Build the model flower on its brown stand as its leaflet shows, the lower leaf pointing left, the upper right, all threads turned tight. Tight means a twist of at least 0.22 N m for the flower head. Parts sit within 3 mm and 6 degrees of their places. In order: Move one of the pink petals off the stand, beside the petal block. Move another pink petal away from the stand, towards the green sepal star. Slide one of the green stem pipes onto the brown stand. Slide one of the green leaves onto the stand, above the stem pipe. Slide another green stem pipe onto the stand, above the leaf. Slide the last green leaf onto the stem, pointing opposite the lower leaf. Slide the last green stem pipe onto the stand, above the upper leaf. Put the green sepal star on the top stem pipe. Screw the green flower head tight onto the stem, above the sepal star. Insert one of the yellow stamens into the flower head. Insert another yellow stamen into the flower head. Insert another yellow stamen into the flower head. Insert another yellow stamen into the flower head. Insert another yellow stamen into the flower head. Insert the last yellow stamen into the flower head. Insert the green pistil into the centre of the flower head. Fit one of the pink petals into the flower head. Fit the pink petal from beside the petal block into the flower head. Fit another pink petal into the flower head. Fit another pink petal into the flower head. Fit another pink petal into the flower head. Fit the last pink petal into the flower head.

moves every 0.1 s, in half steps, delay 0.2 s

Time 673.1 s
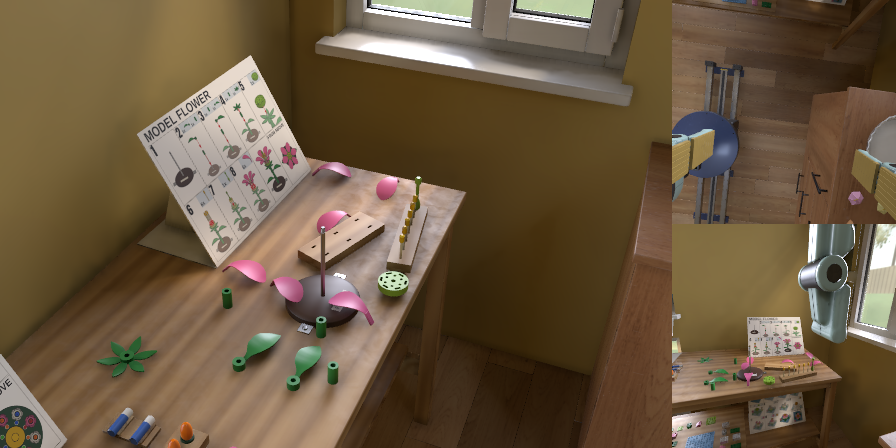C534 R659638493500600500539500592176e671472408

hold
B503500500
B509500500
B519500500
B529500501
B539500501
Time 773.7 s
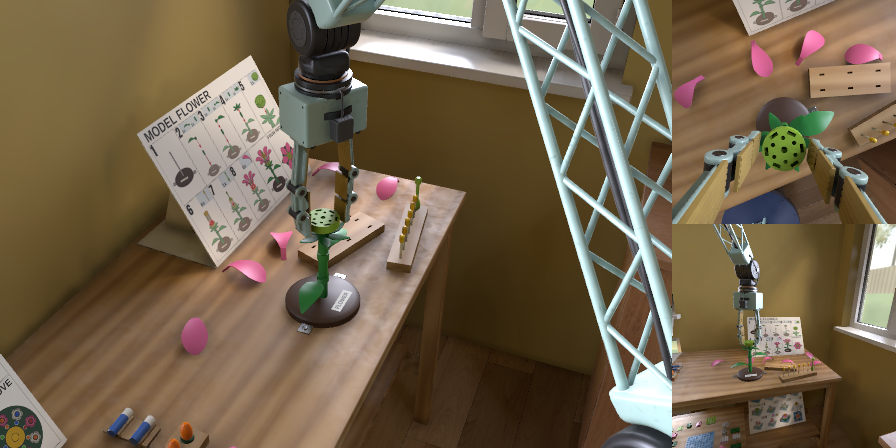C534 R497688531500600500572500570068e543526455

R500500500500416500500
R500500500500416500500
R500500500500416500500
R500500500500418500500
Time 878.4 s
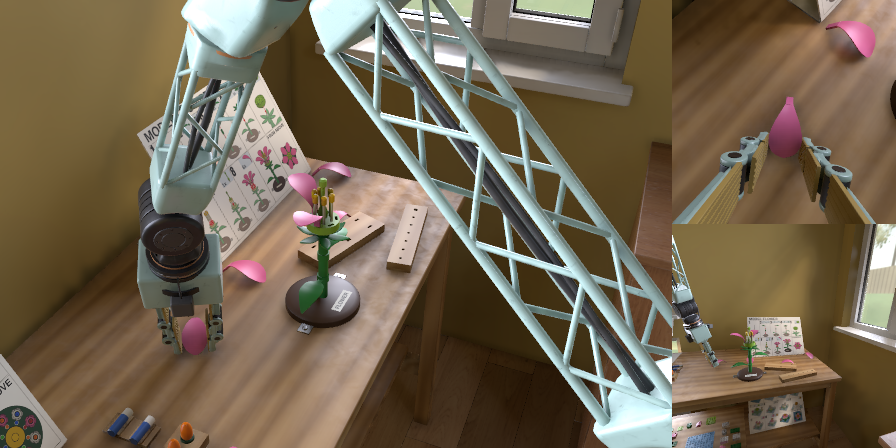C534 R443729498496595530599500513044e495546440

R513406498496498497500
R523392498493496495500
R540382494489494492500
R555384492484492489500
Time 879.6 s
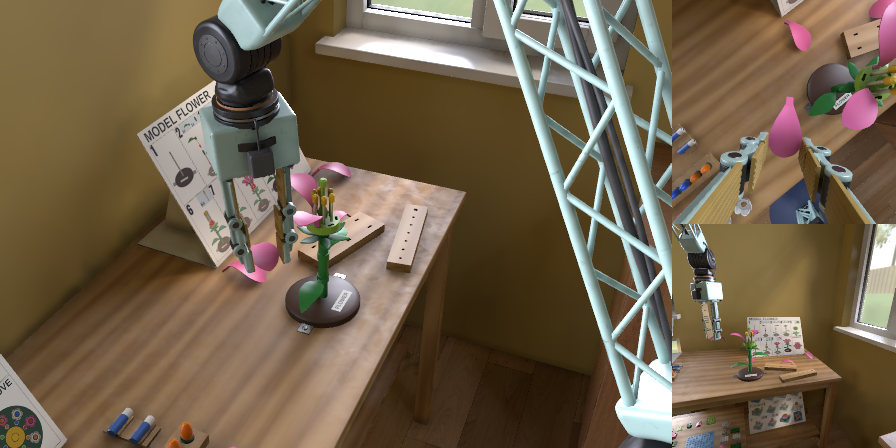C534 R481676493508600498592493539044e538516430

R612440510462478484500
R603444537464480485500
R577458574468484486500
R548476599474488487500
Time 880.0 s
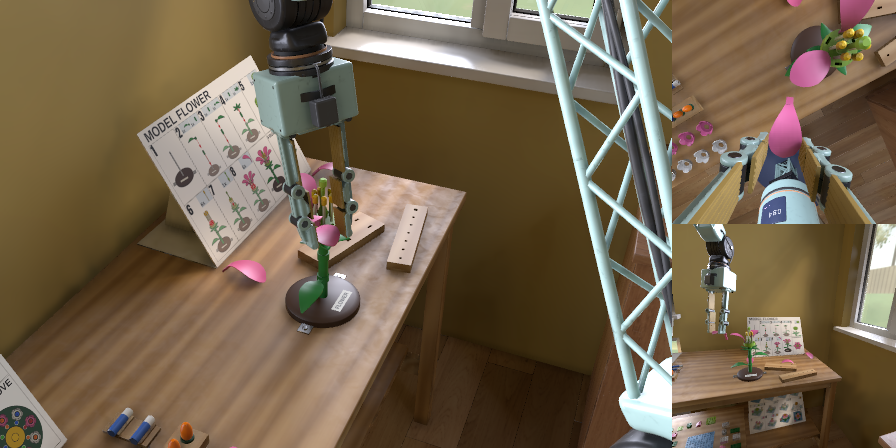C534 R504663494516596478585498553044e548515435

R516508603482490490500
R497536587489492494500
R486550562
R481548543503498496500
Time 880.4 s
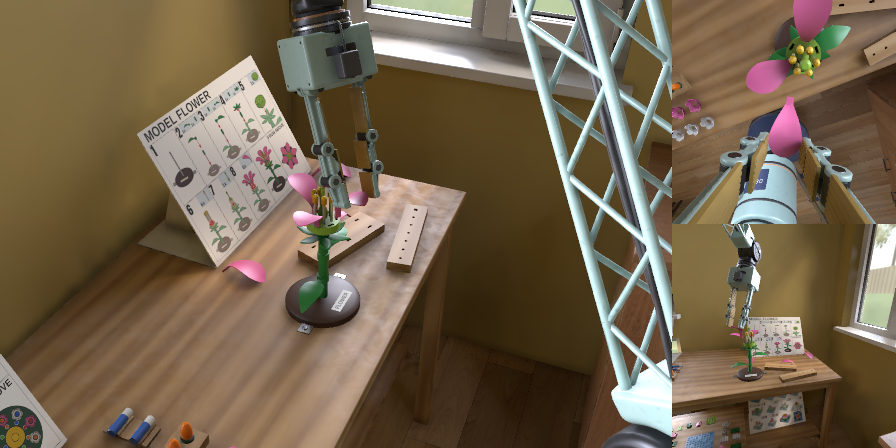C534 R509662513522591465581503558044e543527455

R487532522
hold
hold
hold
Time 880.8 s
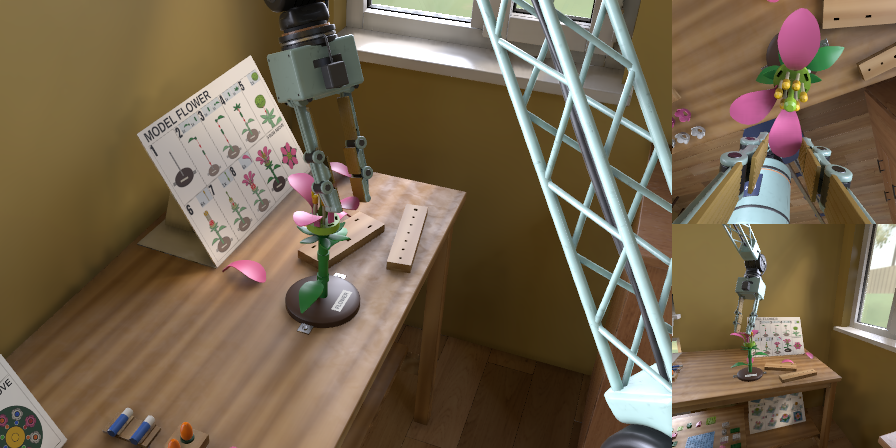C534 R506669519525591466581501559044e539532462

hold
R498502500
R498504500
R498508500
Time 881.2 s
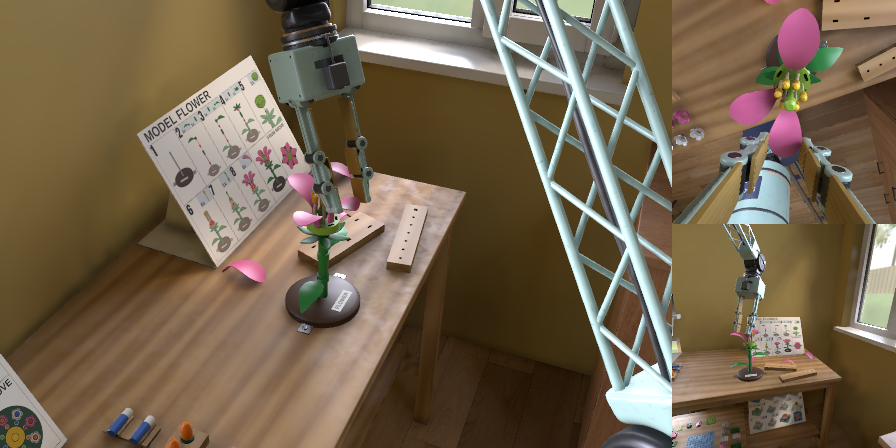C534 R506669519524591466581501559044e539532461

R500512502
R500512500
R500512500
R500512500
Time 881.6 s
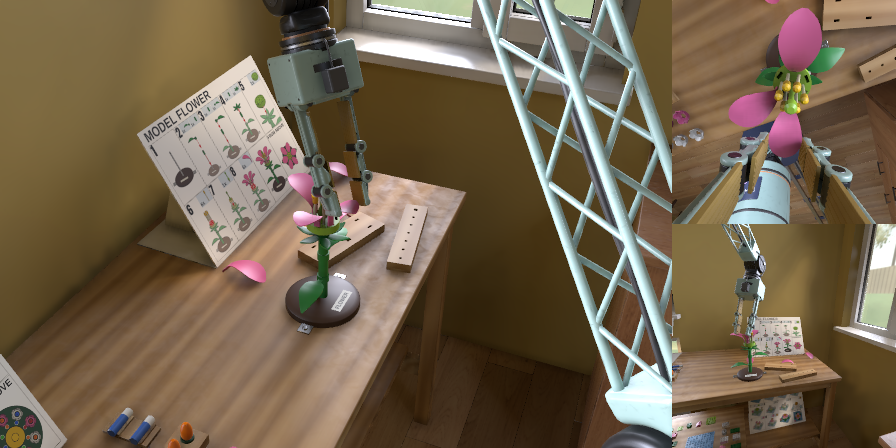C534 R506671519524591466581501559044e538533462

R500512500
hold
R500502500
hold
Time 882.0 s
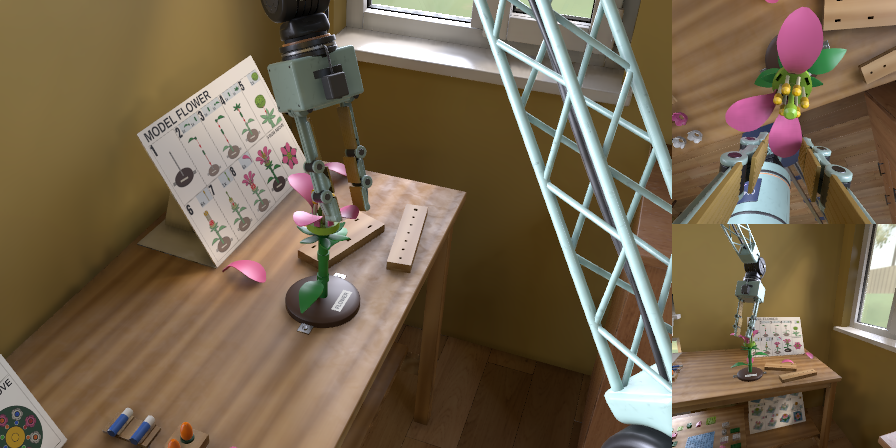C534 R506673519524591466581501559044e538533463

hold
R500500500500500500510
R500500500500500500507
hold
hold
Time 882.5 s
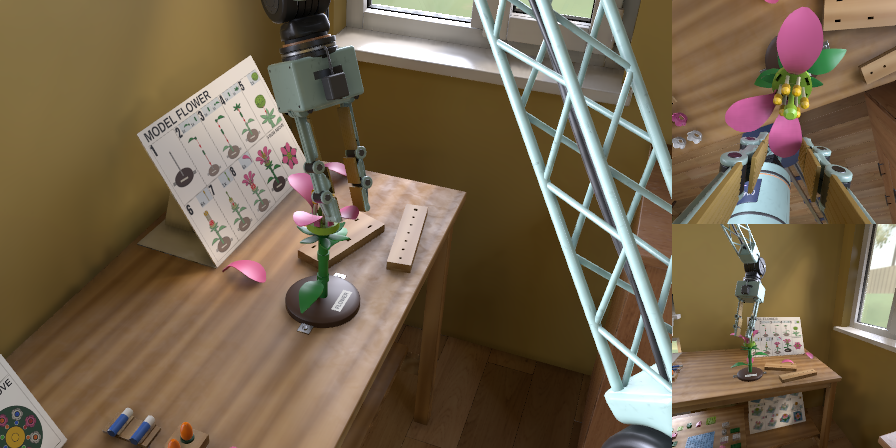C534 R506673519524591466581501559049e538533462

hold
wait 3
R494478509
R484452521
R466428536502496502500
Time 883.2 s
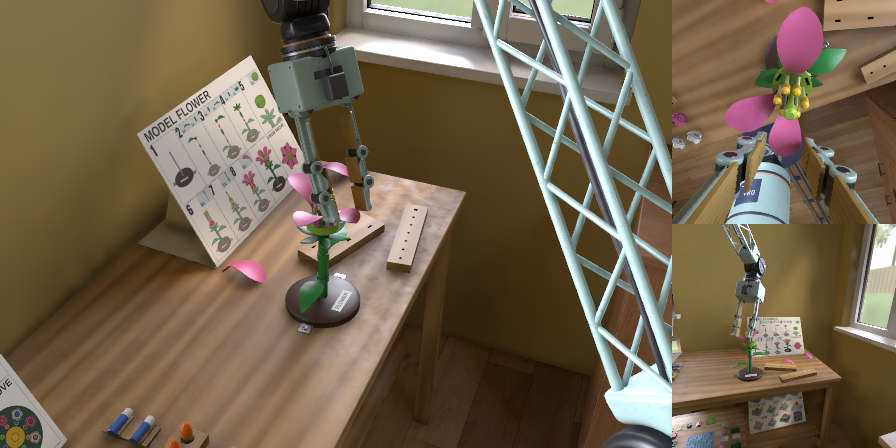C534 R506672519524591466581501559051e538533462

R448424549501490504509
R425444561503482505500
R405476567503476507500
R397518565505470507500
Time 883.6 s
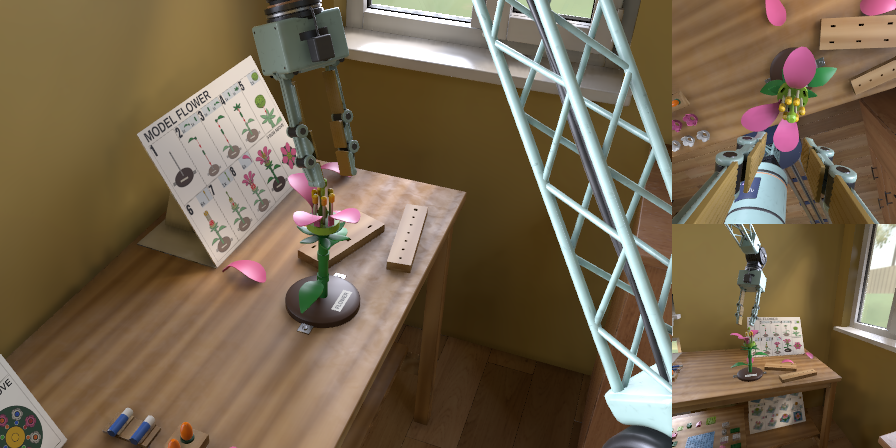C534 R496657529523592470577502564055e535535463

R397544559507468507500
R402564552509466508500
R409574549509468508500
R420582543509470508500
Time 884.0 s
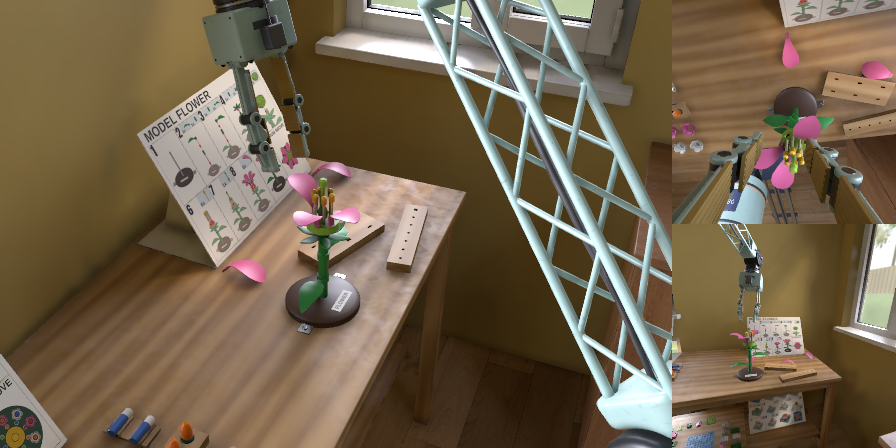C534 R475664541525594477561503579060e521548470

R433588538509474508500
R450592527509478508500
R464594519509482508500
R479594512507486505500
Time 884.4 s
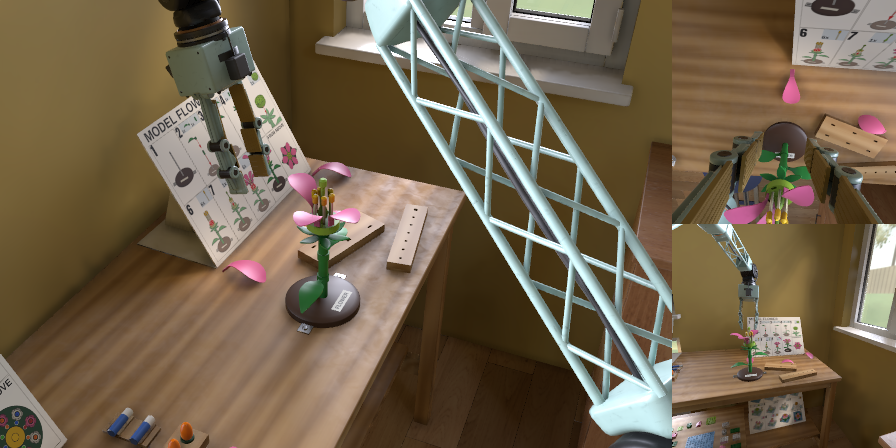C534 R461681549526595485545502589060e510560475

R492590509505490505500
R502586502
R508582500504496503500
R513578496
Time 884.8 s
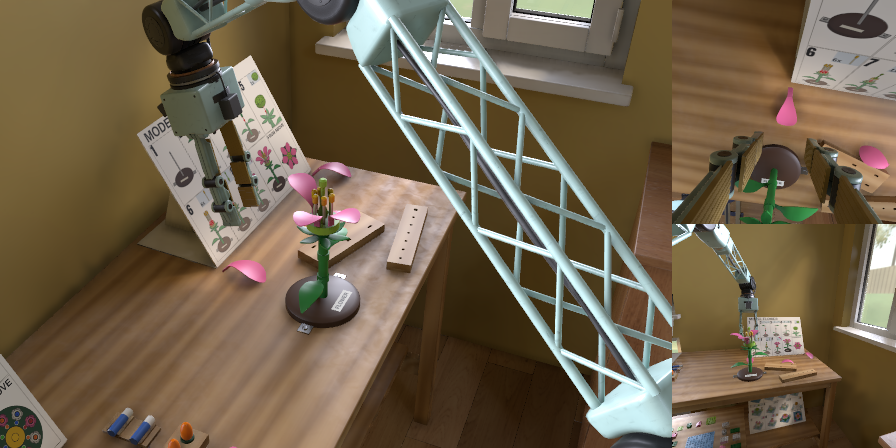C534 R459700550525596489538501592060e506567478

R516574493
R518564493
R515552495
R509534498
